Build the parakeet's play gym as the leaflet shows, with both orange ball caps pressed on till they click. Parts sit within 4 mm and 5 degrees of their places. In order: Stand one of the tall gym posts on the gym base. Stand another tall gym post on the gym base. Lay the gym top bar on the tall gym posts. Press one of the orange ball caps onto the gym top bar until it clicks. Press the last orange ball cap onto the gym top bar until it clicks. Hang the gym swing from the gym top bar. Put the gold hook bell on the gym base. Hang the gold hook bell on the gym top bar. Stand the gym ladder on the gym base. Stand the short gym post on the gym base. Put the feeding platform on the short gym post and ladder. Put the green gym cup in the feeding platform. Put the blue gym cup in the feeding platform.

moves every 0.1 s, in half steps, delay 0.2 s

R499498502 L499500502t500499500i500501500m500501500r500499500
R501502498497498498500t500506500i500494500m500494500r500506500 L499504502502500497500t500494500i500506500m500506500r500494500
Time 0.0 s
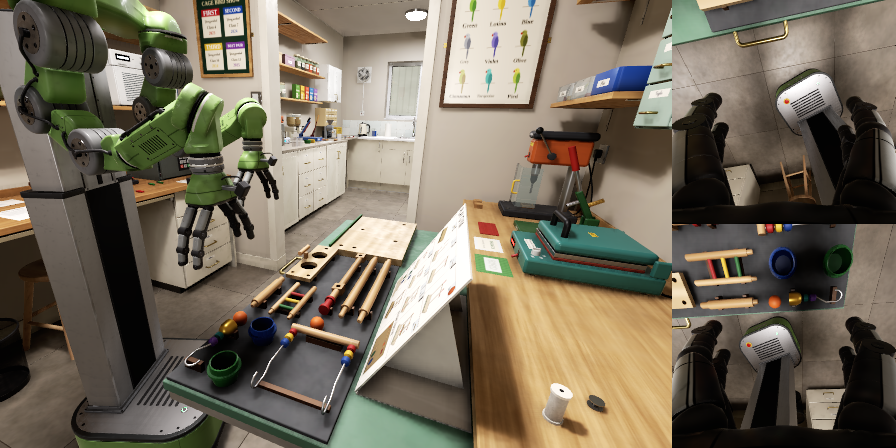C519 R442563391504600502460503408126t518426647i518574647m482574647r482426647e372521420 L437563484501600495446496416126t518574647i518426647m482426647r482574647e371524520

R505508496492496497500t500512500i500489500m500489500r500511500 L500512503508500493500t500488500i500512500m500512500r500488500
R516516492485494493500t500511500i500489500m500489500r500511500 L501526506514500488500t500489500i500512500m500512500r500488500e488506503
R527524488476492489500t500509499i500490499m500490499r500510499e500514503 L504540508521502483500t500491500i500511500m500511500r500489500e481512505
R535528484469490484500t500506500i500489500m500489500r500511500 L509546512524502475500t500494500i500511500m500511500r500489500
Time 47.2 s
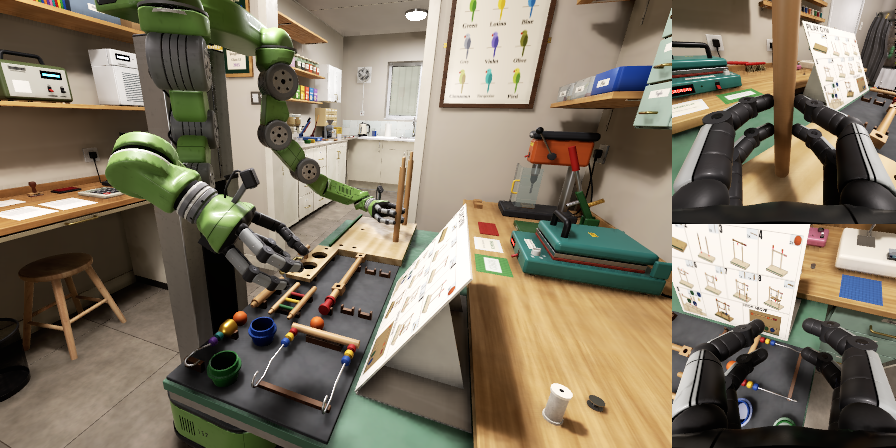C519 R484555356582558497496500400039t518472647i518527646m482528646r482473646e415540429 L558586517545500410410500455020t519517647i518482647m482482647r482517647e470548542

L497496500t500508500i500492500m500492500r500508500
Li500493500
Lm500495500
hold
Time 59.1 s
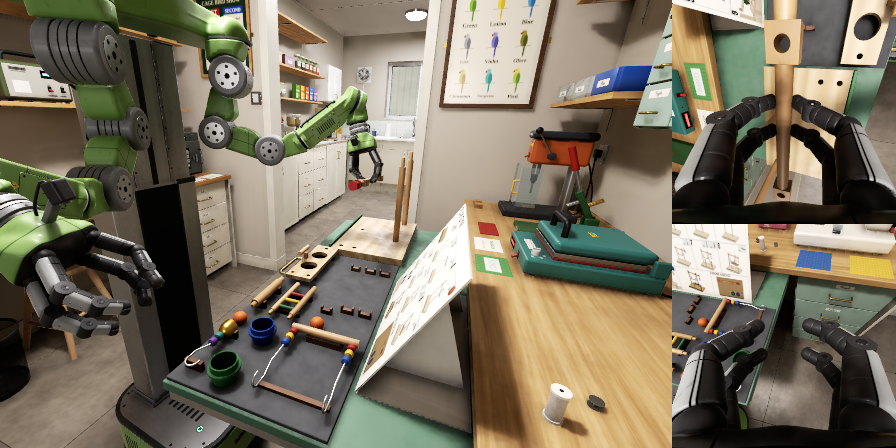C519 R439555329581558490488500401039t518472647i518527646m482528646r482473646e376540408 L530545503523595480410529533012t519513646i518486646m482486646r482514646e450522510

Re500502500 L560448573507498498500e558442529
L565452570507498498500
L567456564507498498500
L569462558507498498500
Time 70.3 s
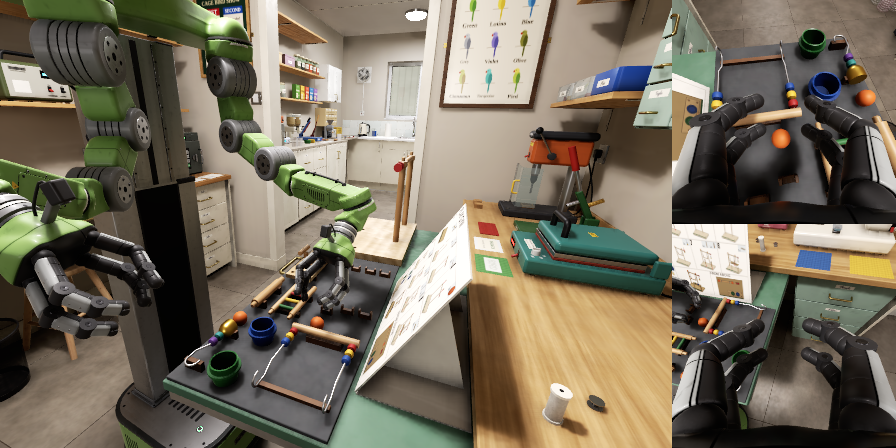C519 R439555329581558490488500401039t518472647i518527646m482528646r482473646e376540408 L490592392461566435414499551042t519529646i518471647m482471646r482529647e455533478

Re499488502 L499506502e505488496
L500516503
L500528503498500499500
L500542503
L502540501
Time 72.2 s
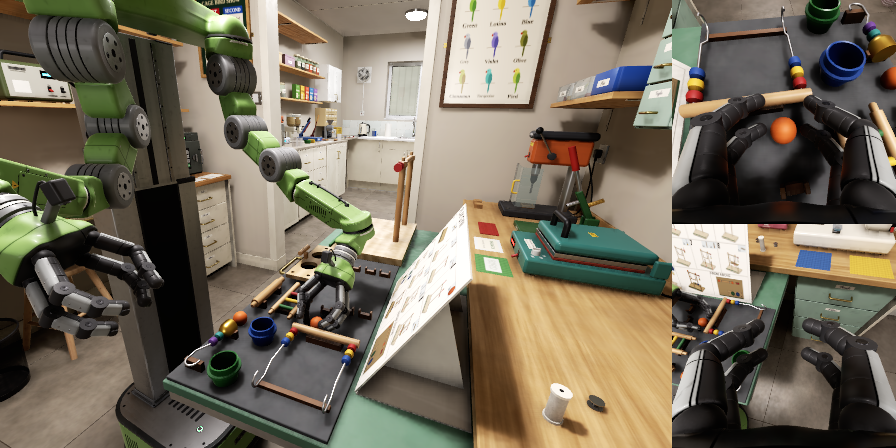C519 R439555329581558490488500401039t518472647i518527646m482528646r482473646e376538409 L491607392461565435414500551036t519526646i518474647m482474646r482525647e459534475

Li500505500m500504500
Lt500497500m500504500
Lt500498499i500504499m500504499r500494498
Lt500495498i500509497m500510497r500488496
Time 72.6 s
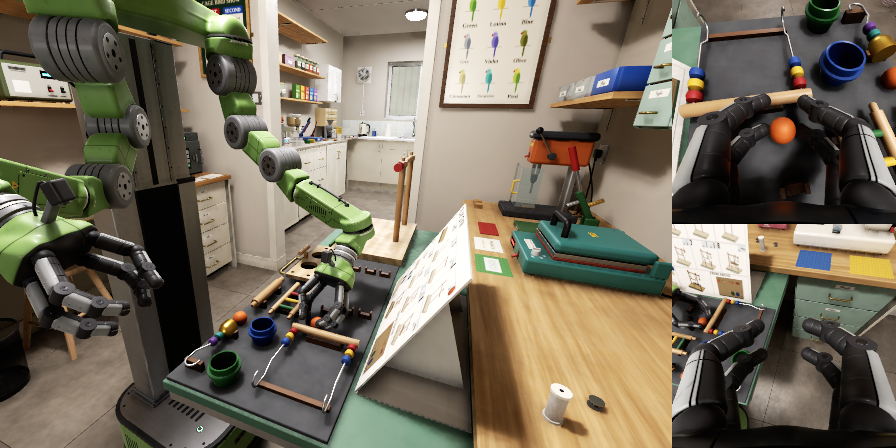C519 R439555329581558490488500401039t518472647i518527646m482528646r482473646e376538409 L491607392461565435414500551025t519520646i518480647m482477646r482521647e459534475

Lt500491497i500513495m500515495r500483494
Li500511495m500515495r500484494
Lt500504502i500493502m500503500r500501500
Li500489504r500501500
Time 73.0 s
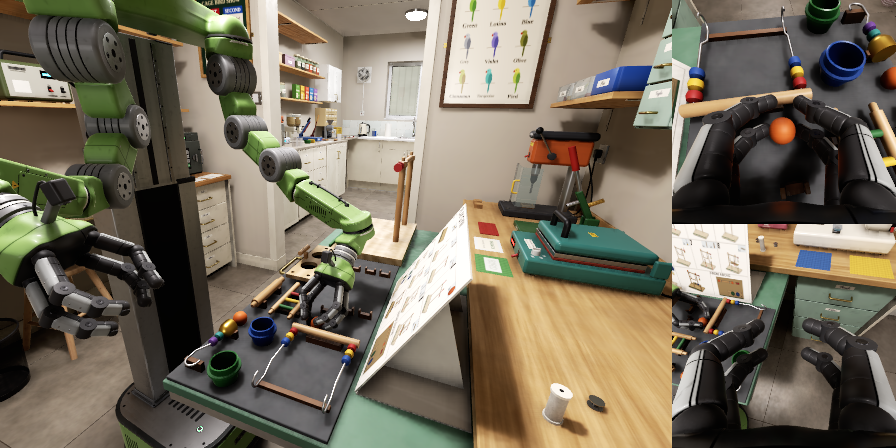C519 R439555329581558490488500401039t518472647i518527646m482528646r482473646e376538409 L491607392461565435414500551007t519513644i518490643m482478646r482519646e459534475

hold
Li500496502m500504500r500498500
Lm500504500
L499496502m500504500
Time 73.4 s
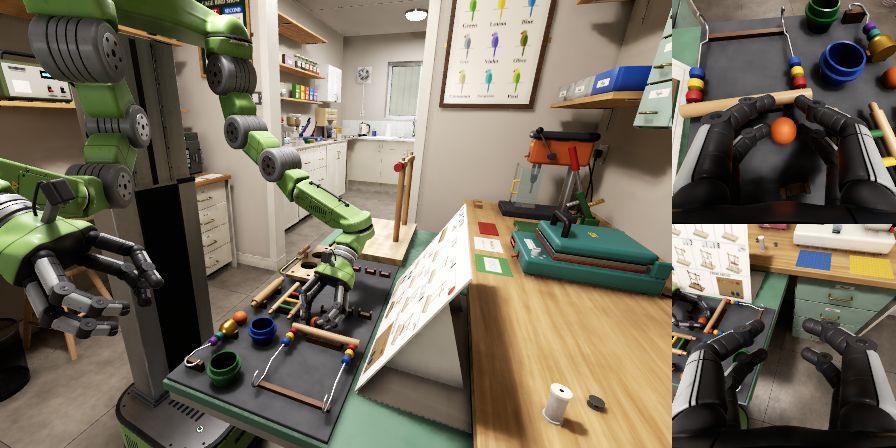C519 R439555329581558490488500401039t518472647i518527646m482528646r482473646e376538409 L491607392461565435414500551021t519519646i518481646m482479647r482522647e459534475

L499492502r500496499
L500482503m500504499
L501466508r500495499
L507452518499498502500m500505499r500494499
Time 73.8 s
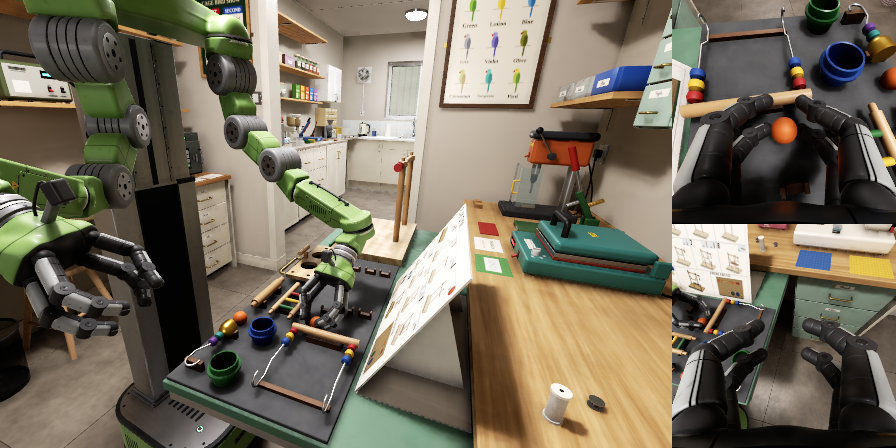C519 R439555329581558490488500401039t518472647i518527646m482528646r482473646e376538409 L491606392461566435414500551022t519519647i518481647m482480647r482522647e459534476

L515444539499494502500
L525444562498490503500m500505498r500494498
L534450584496488505500r500494498
L538452595497486508500r500493498
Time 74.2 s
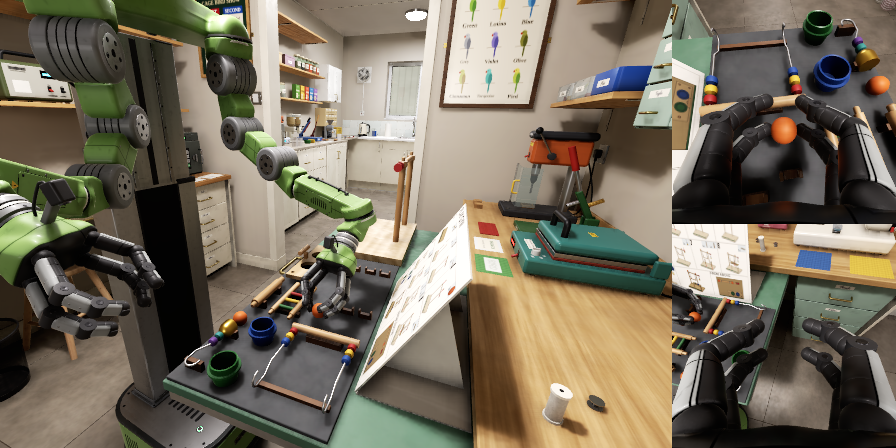C519 R439555329581558490488500401039t518472647i518527646m482528646r482473646e376538409 L494595399464565433412500547022t519519647i518481647m482480647r482521647e455534482

L539454598498484506500r500493498
L537452599498482506500m500506498
L534452600500482507500
L533452598500480507500r500492497
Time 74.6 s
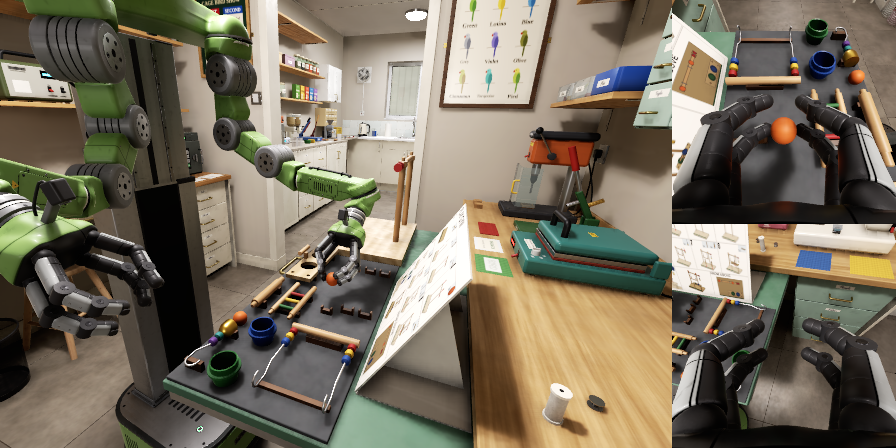C519 R439555329581558490488500401039t518472647i518527646m482528646r482473646e376538409 L501586416469563429408498538022t519519647i518481647m482480647r482521647e451533493

L533452598501478506500
L530450599502478507500
L529448600504476505500m500507498
L529448600504474505500
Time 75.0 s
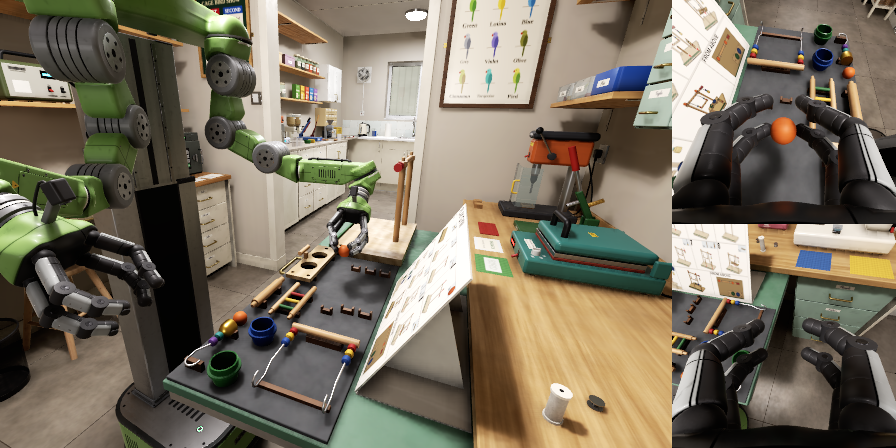C519 R439555329581558490488500401039t518472647i518527646m482528646r482473646e376538409 L509576436478562424403494524022t519519647i518481647m482479647r482520647e447530501

L527448599504474505500m500508498r500492498
L527448599504472505500e491484525
L527448599505470504500e492486524
L527450599505470504500m500509498
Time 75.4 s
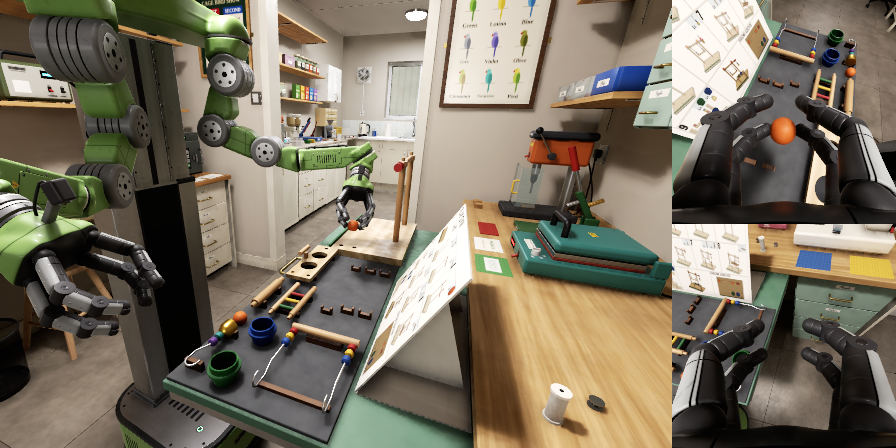C519 R439555329581558490488500401039t518472647i518527646m482528646r482473646e376538409 L515565456490563423401490505022t519519647i518481647m482479647r482520647e444526506

L529448598506468505500r500491497e497486520
L529450598508466503500e500490520
Re500500500 L529448598507466500500e504498521
L530448599507466500500m500509497e506494522
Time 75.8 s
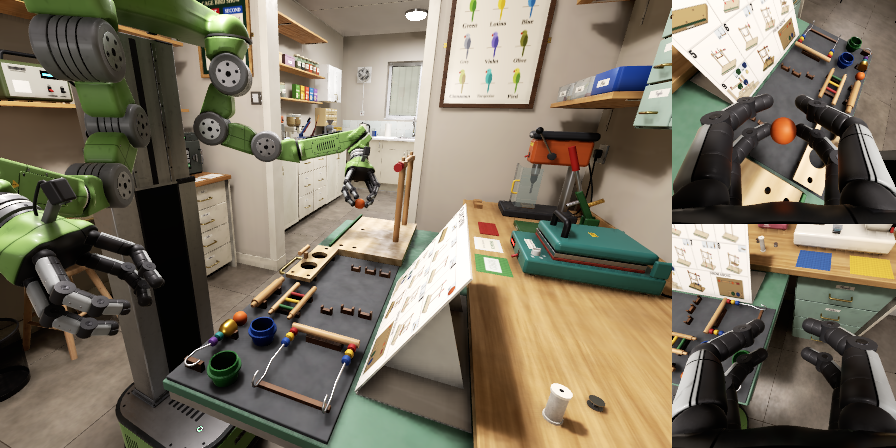C519 R439555329581558490488500401039t518472647i518527646m482528646r482473646e376538408 L521555476506566425402488482022t519519647i518481647m482480647r482520647e442523511

L531452597507464500500e509490522
L535452595507464500500m500510497r500490497e511484521
L538452595508462499500
L539452593507462498500
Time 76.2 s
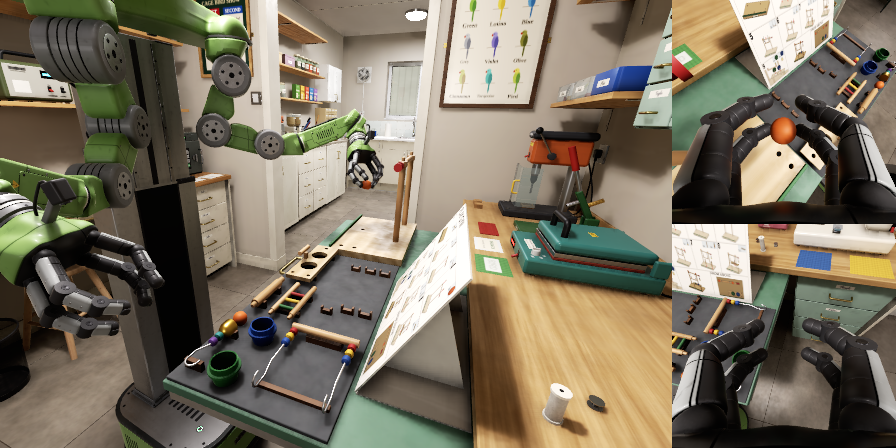C519 R439555329581558490488500401039t518472647i518527646m482528646r482473646e376538409 L530544499526569433412489455022t519519647i518481647m482480647r482520647e444521515

L541456594507462498500m500510497
L547458594505462496500
L551460592506462495500
L555462590506464495500r500489497
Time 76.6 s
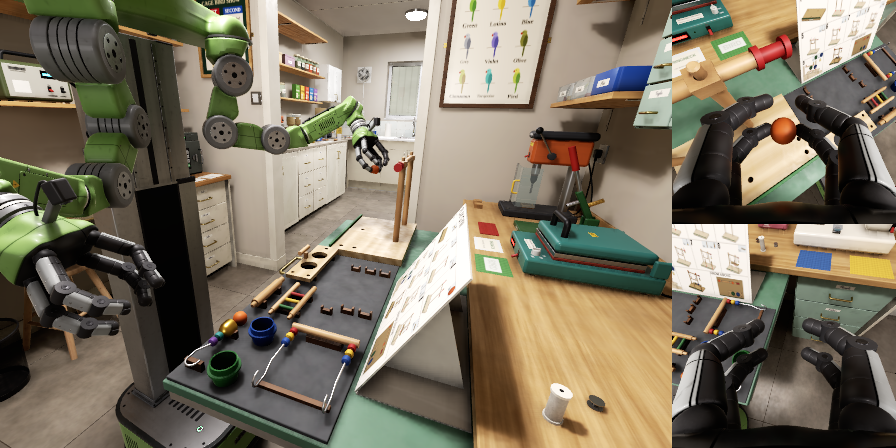C519 R439555329581558490488500401039t518472647i518527646m482528646r482473646e376538409 L538536516541572443424492435022t519519647i518481647m482480647r482520647e448517521

L557466587505464494500
L561468587503464492500m500511496r500489496
L564470584503464492500
L568472582503466492500
